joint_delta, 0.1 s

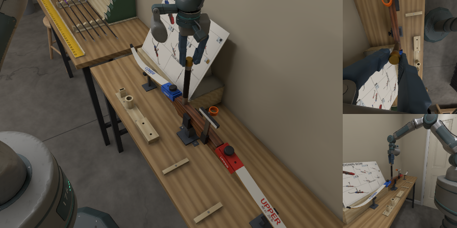R joints -23 33 82 0 65 -61, 593 243 349, 0 0 -100, -99 10 0, 26. Torso joints 258. Base. Camera 389 -381 843, 17 63 -76, 97 -23 3

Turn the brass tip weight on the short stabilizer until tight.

R496505491503500807476 B500500500
